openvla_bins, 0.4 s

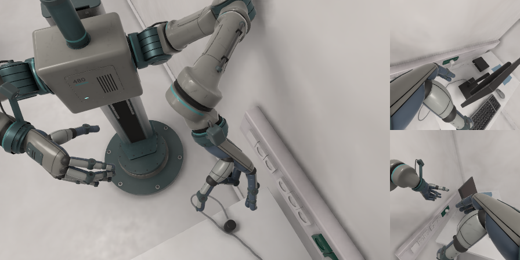R -195 39 537, 77 -6 64, 49 71 -51, 93, tips 15 -10 122, 21 103 119, 4 105 123, -13 105 119, -28 102 98. L 62 141 491, -19 96 19, -91 -10 -40, 93, tips 15 9 122, 23 -102 120, 6 -104 123, -9 -32 79, -19 -32 73. Camera 1719, 0 -42 -91

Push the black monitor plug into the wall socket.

128 128 128 128 128 128 255 128 128 128 128 128 128 128 128 128 128 128 128 128 128 128 121 163 158 152 162 136 229 128 124 128 128 131 129 128 132 128 128 128 128 128 128 128
